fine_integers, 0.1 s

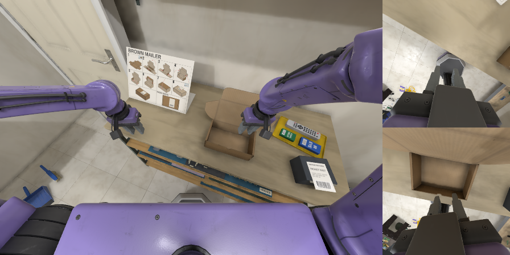R 401 -225 1034, 6 9 -99, 1 -100 -9, 29. L 402 227 1031, 5 -9 -99, -1 -100 9, 30. Base. Head 0 57. Camera 119 0 1495, 54 0 -84, 0 -100 0
40148,-22460,103363,-30543,-42,-846,2950,40239,22728,103092,30513,-59,826,3048,0,0,0,-3,10015

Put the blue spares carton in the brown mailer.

40212,-23767,103199,-30573,-512,-824,2950,40260,22719,103087,30513,-56,825,3048,-6,0,4,18,9987
